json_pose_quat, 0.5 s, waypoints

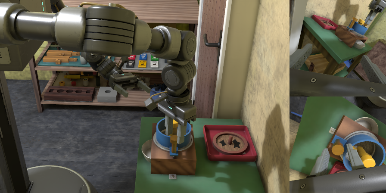R 580 -243 147, -1 0 -100, -65 76 1, 40. L 444 146 61, 67 -74 -9, -71 -67 22, 110. Camera 525 -1077 793, -3 85 -52, 100 4 0
{"right": {"position": [0.580, -0.243, 0.147], "rotation": [0.003, 0.348, -0.937, -0.002], "gripper": 0.040}, "left": {"position": [0.444, 0.146, 0.061], "rotation": [0.341, 0.704, -0.224, 0.581], "gripper": 0.110}}

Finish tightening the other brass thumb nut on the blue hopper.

{"right": {"position": [0.580, -0.242, 0.135], "rotation": [0.000, 0.614, -0.789, 0.001]}, "left": {"position": [0.444, 0.145, 0.061]}}
